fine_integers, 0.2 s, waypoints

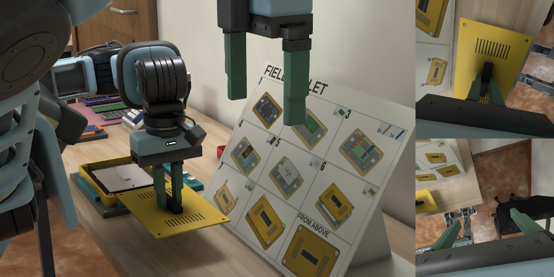R 365 -405 1101, -1 0 -100, 0 -100 0, 110. L 407 0 832, 0 0 -100, -100 0 0, 17. Base. Camera 21 -1011 1283, 40 87 -31, 90 -43 -3
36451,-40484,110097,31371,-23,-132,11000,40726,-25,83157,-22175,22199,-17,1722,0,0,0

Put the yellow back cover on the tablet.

36448,-40390,110161,31360,-23,-124,11000,40228,4818,83686,-22184,22207,6,889,2,2,0
